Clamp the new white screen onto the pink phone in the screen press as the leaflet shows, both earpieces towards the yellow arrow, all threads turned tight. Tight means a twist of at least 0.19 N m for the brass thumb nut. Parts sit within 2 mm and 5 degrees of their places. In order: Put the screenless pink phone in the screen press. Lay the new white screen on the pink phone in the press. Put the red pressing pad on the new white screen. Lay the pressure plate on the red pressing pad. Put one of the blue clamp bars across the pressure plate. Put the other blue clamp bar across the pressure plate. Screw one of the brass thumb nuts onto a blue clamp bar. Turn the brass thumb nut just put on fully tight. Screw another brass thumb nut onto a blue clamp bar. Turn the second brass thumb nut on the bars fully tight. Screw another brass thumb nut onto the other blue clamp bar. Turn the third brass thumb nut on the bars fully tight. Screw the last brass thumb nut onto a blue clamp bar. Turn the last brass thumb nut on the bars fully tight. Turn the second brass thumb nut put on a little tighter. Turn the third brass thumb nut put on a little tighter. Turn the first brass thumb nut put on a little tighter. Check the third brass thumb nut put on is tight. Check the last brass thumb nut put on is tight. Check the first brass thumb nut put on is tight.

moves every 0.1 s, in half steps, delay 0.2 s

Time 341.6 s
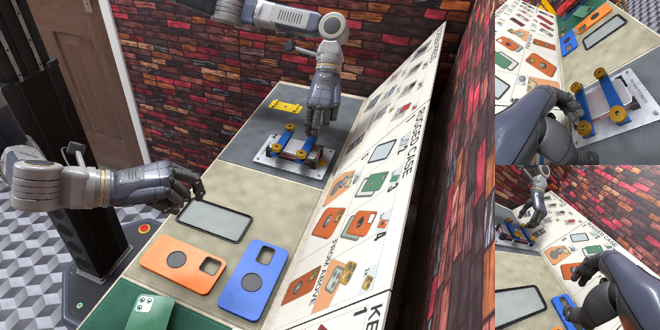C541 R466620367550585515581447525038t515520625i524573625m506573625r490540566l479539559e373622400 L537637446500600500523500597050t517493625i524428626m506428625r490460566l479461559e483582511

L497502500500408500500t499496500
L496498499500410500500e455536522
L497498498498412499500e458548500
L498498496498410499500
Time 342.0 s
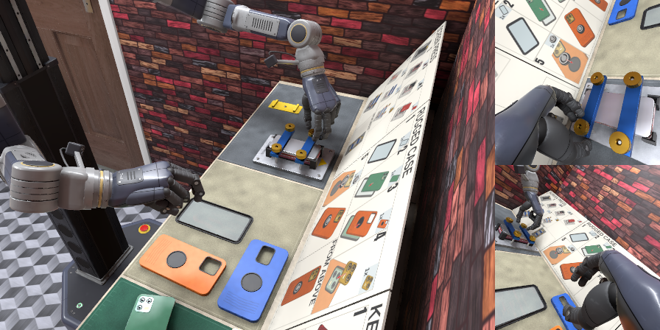C541 R466620367550585515581447525038t515520625i524573625m506573625r490540566l479539559e373622400 L536639446499600501457499590036t515479625i524428626m506428625r490460566l479461559e472589521

L498498499500408500500
L498498499501408498500
L498498499503408500500
L497500500502406501500
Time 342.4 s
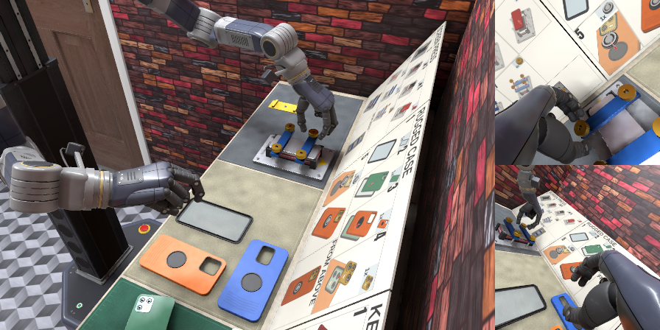C541 R466620366550585515581447525038t515520625i524573625m506573625r490540566l479539559e373623400 L536639445500600499410500544035t515478625i524428626m506428625r490460566l479461559e464599519

L499502502502414501500e525508440
L497502500503448500500
hold
L496500502
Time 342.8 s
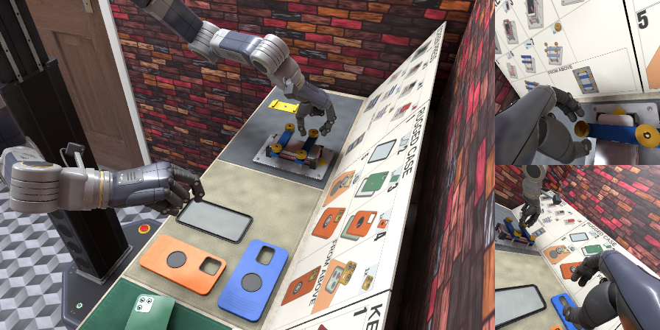C541 R466620366550585515581447525038t515520625i524573625m506573625r490540566l479539559e373623400 L536639445501600499402501480035t515478625i524428626m506428625r490460566l479461559e467604505

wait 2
Lt500498500i500502500m500501500
Lt500494500i500506500m500505500
hold
Lt500494500i500506500m500506500
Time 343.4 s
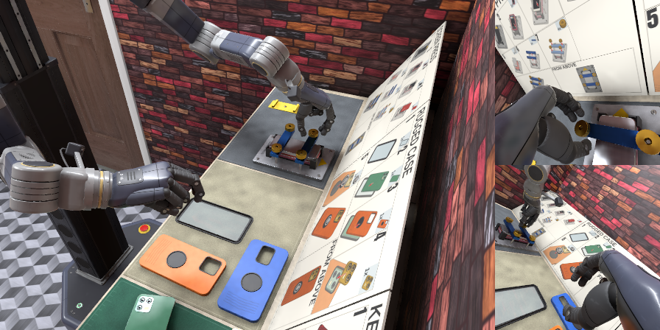C541 R466620366550585515581447525038t515520625i524573625m506573625r490540566l479539559e373623400 L536639445500600500402500479034t515478625i524429626m506429625r490460566l479461559e468604504

Lt500494500i500506500m500506500
Lt500495500i500506500m500506500
Lt500500499i500502500m500506500
Lt501490497i499505498m500504498
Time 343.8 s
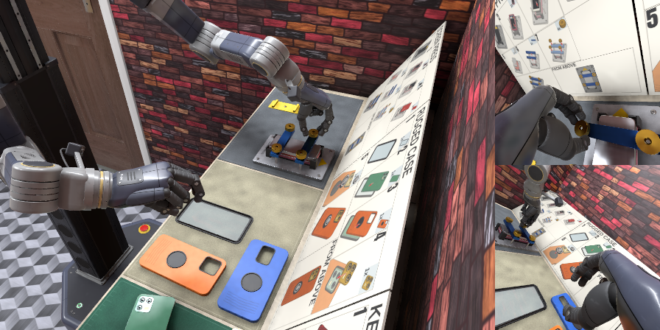C541 R466620366550585515581447525038t515520625i524573625m506573625r490540566l479539559e373623400 L536639445500600500402500479021t515471625i524436626m506436626r490460566l479461559e468604504

Lt502477492i498511496m499509495r500500498l500499498
Lt504465485i497517493m499514492r500500497l501500497
Lt504464484i497518493m499516492
L499498502500524500500r500500497l501499497
L499498502499562502500t504466485r500500497l501500497
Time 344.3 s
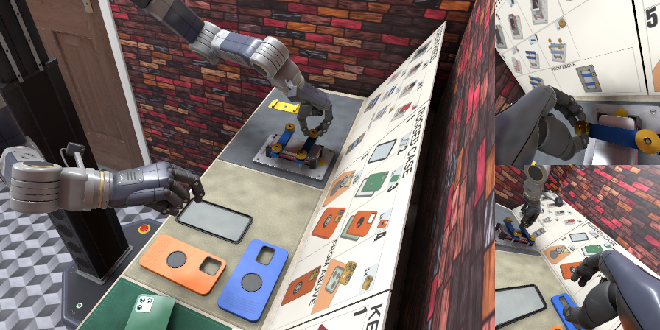C541 R466620366550585515581447525038t515520625i524573625m506573625r490540566l479539559e373623400 L536639445500600500402500479016t515469624i525438625m506438625r490460563l479461557e468604504

L499498502500586500500e482484561
L498498499498592499500m500514494r500500497l500500498
L497498498498592499500t496467485i496519493m500512494l500500498
L496498495500594500500
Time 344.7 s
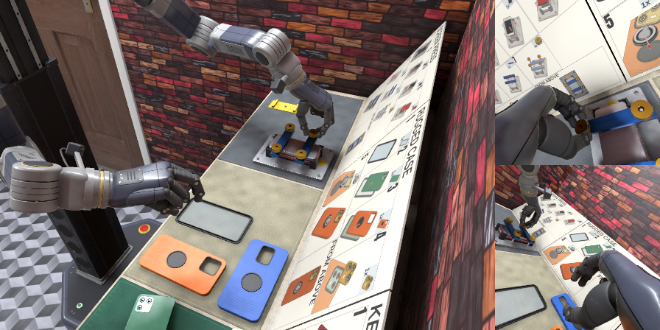C541 R466620367550585515581447525038t515520625i524573625m506573625r490540566l479539559e373622400 L536639446499600500406499534014t524468624i525437626m505441624r490460560l480461554e464601516

L495498497500594500500t488469486i496520492r500499498l500499499
L497496500500590500500t487471487m501515493l500499499
L503496510500588500500t494477489i497510496
L507498515500590500500t495484492i497510497m500516493r499499499l500499499
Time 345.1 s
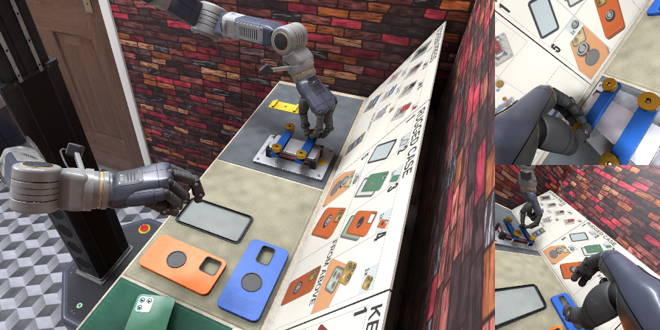C541 R466620366551585515581447524038t515520625i524573625m506573625r490540566l479539559e373622400 L535639443499600501450499587000t525452619i523446623m506439624r490459558l479460552e469593521

L508496513500592500500t495484492i498512496
L506496512500592500500t494485492i498514494m498515493e562456443
L506494512498570499500t493485492i498516493m498514493r500499499l500499499e549460451
L505494513501534498500m499513494
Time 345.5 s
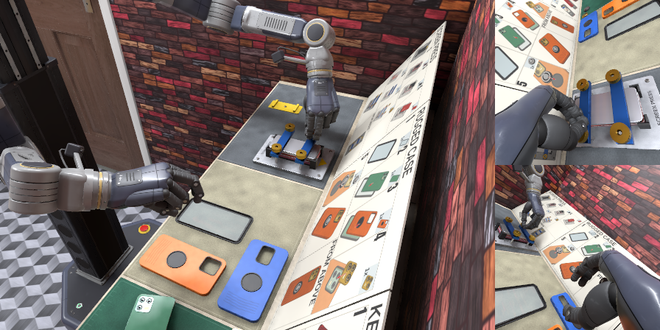C541 R466620366550585515581447524038t515520625i524573625m506573625r490540566l479539559e373623400 L535639443499600500516500599000t527448618i524442625m507444623r490458557l478459551e480586512

Li497518493r500498499
Lt492486492
Lt492485492i497519493m498512494r500499500
Lt496490495i498516494m498510495r500500501l500500501
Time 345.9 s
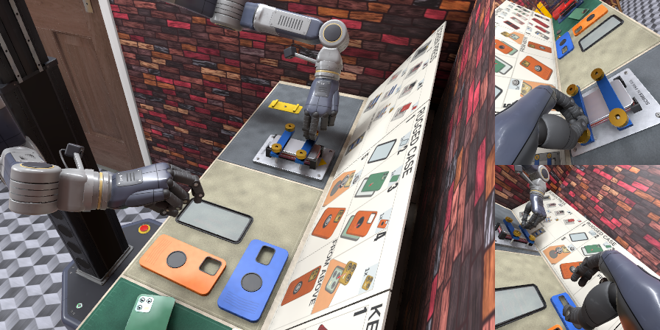C541 R466620366550585516581447524038t515520625i524573625m506573625r490540566l479539559e373622400 L535639443500600499531501595000t528447618i523442625m507445623r490457556l478458550e483583509

Lt493506502i499505498m499499499r500502503l501502502
Lt490525506i499492499m501487501r500501505l501503505
Lt489532507i500489500m500486501r500502505l501502508
Lt487536507i501489500m500483502r500501504
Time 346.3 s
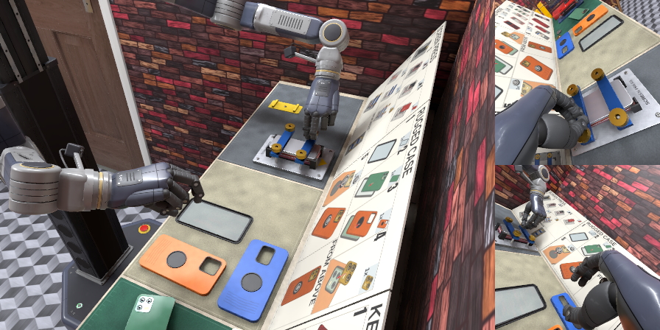C541 R466620366550585516581447525038t515520625i524573625m506573625r490540566l479539559e373622400 L535639443500600499531501595000t528447617i523440625m506442623r490458558l479460553e483583509

Lt485538506m500492501r500500502l500500504
Lt483540505i500497500r500500502l500500502
Lt484535502r500500502
Lt493514501m500501500r500500502
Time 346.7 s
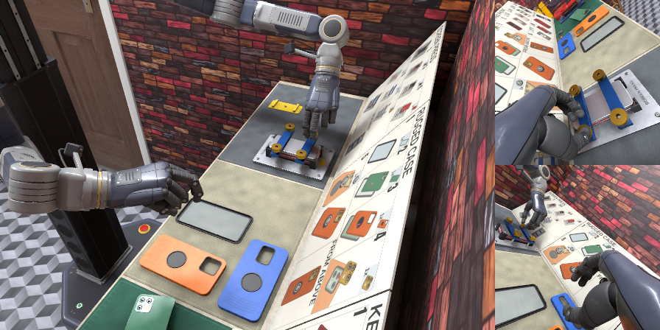C541 R466620366551585516581447525038t515520625i524573625m506573625r490540566l479539559e373622400 L536637445501600500531500595034t516477623i524429625m506428625r490459563l479461559e483582509

Lt503491501r500500502
Lt507484501
Lt506486500r500501501
Lr500501501
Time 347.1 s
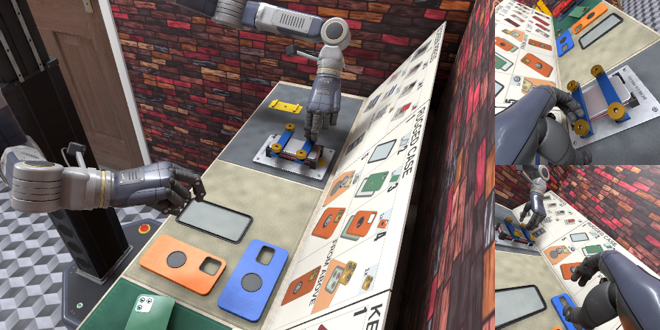C541 R466620367550585515581447525038t515520625i524573625m506573625r490540566l479539559e373622400 L536639445500600500531500595041t512485625i524429625m506429625r490459565l479461560e483583509

hold
L498492499
L497480500
L497478500
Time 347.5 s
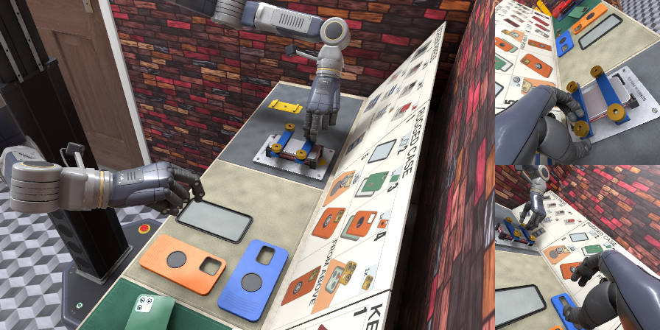C541 R466620367550585515581447525038t515520625i524573625m506573625r490540566l479539559e373622400 L536638445500600500531500595034t515478624i524429625m506429625r490460566l479461560e483583509

hold
L497502500500478500500
L497516500500438500500
L499518502500412500500e444540556
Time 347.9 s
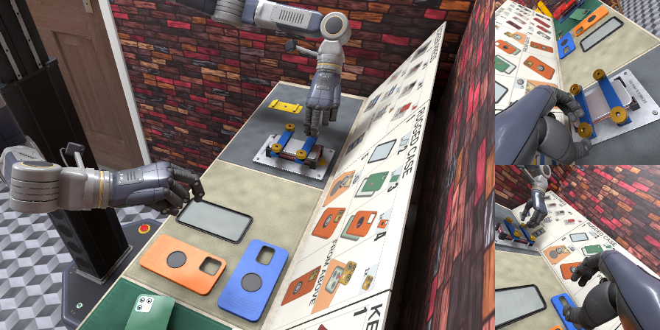C541 R466620366550585515581447525038t515520625i524573625m506573625r490540566l479539559e373622400 L536636445500600501525499597034t515478624i524429625m506429625r490460566l479461560e482583511

L497508500498406499500
L496500499498408499500
L497498498498412499500
L498498496500414500500
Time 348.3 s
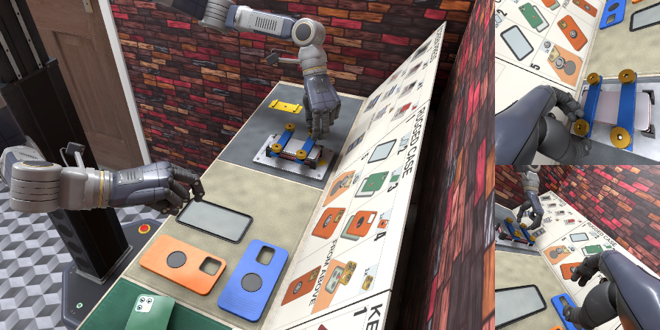C541 R466620367550585515581447525038t515520625i524573625m506573625r490540566l479539559e373623400 L536639446500600500458500591034t515478624i524429625m506429625r490460566l479461560e470591521

L500498497500414500500
L500498500500416500500
L499498502500444500500
L497498500501478498500e502504490
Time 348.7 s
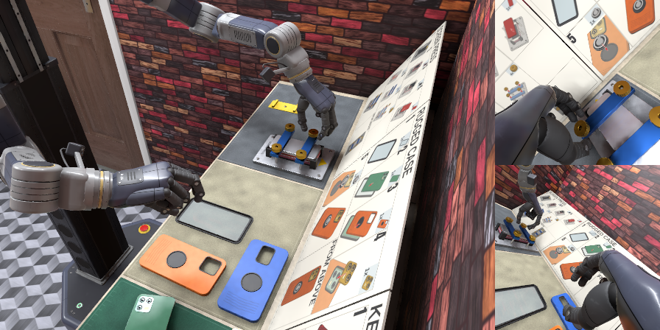C541 R466620366550585515581447525038t515520625i524573625m506573625r490540566l479539559e373623400 L536639445500600499412500548034t515478624i524429625m506429625r490460566l479461560e465598519

hold
L499500502
Lt500498500i500503500m500503500
Lt500496500i500505500m500505500
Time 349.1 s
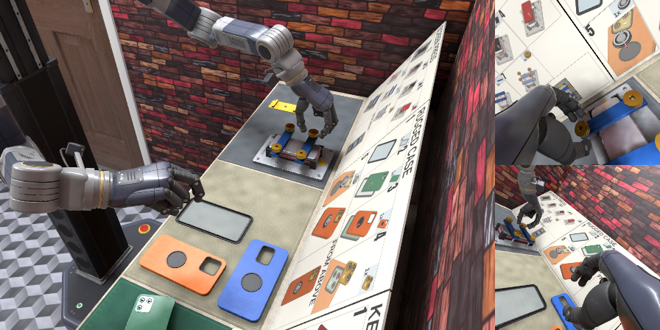C541 R466620367550585515581447525038t515520625i524573625m506573625r490540566l479539559e373622400 L536639445501600500408501539034t515478624i524429625m506429625r490460566l479461560e465599518

Li500505500m500505500
Lt500496500i500505500m500505500
Lt500496500i500505500m500505500
Li500505500m500505500
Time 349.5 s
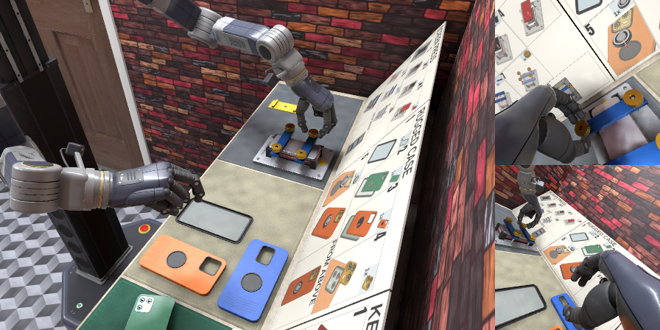C541 R466620366550585515581447525038t515520625i524573625m506573625r490540566l479539559e373622400 L536639445500600500408500539026t515475624i524433625m506433625r490460566l479461560e465599518

Lt500496500i500501500m500505500
Lt500496499i500503499m500502499
Lt501483495i499509497m499508496r500500498l500500498
Lt503471489i498516494m499513493r500500497l501500497
L497498500500502500500t504467486i497518493m499516492
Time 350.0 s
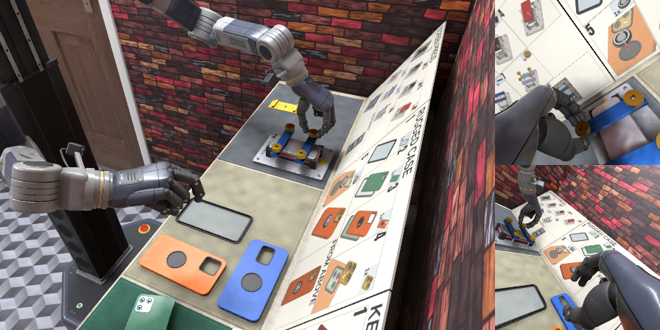C541 R466620366550585515581447525038t515520625i524573625m506573625r490540566l479539559e373622400 L536639445500600500408500539019t515471624i524437625m506437625r490460566l479461560e465599518

L497498500500528500500i497518493m500516492r500500497l501499497
L498498499500560500500r500500497
L497498498500574500500t502468486m500516493l500500498
L493498495499578502500t498468486i496519493m499514494r500500497l500500498
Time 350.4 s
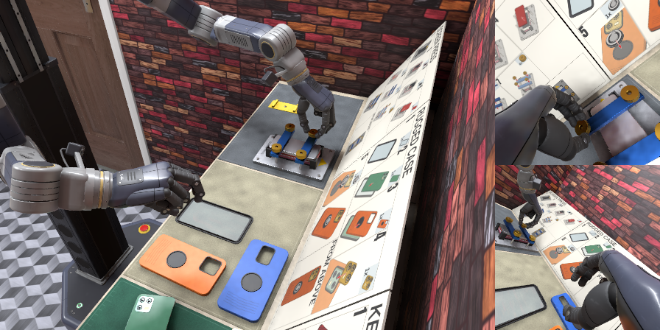C541 R466620367550585515581447525038t515520625i524573625m506573625r490540566l479539559e373622400 L537639446500600500419500558016t520470624i525437625m506440624r490460562l479460556e466596521

L492498494499578502500t494468486i495521492l500500498
L490498493500576500500
L490496493500550500500m500510495r500499498l500499498
L487496494499520502500t498470487i497524491m501507496l500499498
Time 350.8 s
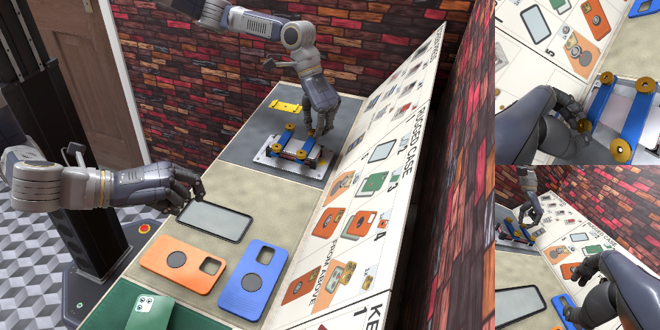C541 R466620367550585515581447525038t515520625i524573625m506573625r490540566l479539559e373622400 L538639446501600500462500593014t518468623i524435626m505444623r490460559l479460554e472589522

Lt505470487i497526490m500507496r500499498
Lt511477490i497522492m500508496r499499498
Li496518494l500499499
Lt510488496i496514495m500504498r500500501l500500501
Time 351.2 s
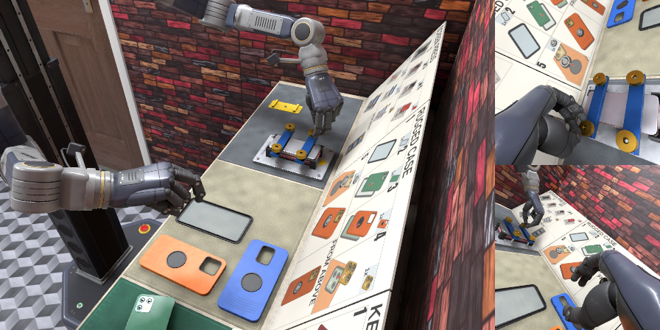C541 R466620366550585515581447525038t515520625i524573625m506573625r490540566l479539559e373622400 L538638445501600499470501595000t507457619i526439625m505447622r490459557l478459552e473589521

Lt508505502i499501498m501492501r500499504l500500503
Lt505519505i500492500m501485503r500501505l501502507
Lt505523505i500490500m501484503r500501504l500501504
Lt507525504i500490500m500488502r500503504
Lt510523503i499495500r500502503l500500502
